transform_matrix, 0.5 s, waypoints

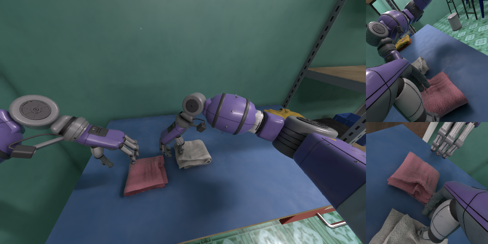R 530 -91 811, -2 -13 -99, 15 98 -14, 26, tips 15 26 124, 21 67 126, 4 67 126, -13 68 122. L 488 88 877, -1 -10 -99, 11 99 -11, 54, tips 15 -12 124, 22 -81 125, 4 -81 125, -13 -82 122. Base. Head -17 36. Camera 202 -26 1201, 78 -24 -58, -30 -95 0
right matrix: -0.989 0.147 -0.015 0.530 0.147 0.980 -0.134 -0.091 -0.005 -0.135 -0.991 0.811; gripper: 0.026; thumb: 0.015 0.026 0.124; index: 0.021 0.067 0.126; middle: 0.004 0.067 0.126; ring: -0.013 0.068 0.122
left matrix: -0.994 0.107 -0.013 0.488 0.108 0.989 -0.104 0.088 0.002 -0.105 -0.994 0.877; gripper: 0.054; thumb: 0.015 -0.012 0.124; index: 0.022 -0.081 0.125; middle: 0.004 -0.081 0.125; ring: -0.013 -0.082 0.122
base: 0.000 0.000 0.000
head: -0.301 0.621

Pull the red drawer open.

right matrix: -0.978 0.207 -0.006 0.529 0.207 0.976 -0.068 -0.096 -0.008 -0.068 -0.998 0.851; gripper: 0.030; thumb: 0.015 0.024 0.124; index: 0.021 0.069 0.126; middle: 0.004 0.070 0.126; ring: -0.013 0.070 0.122
left index: 0.021 -0.081 0.125
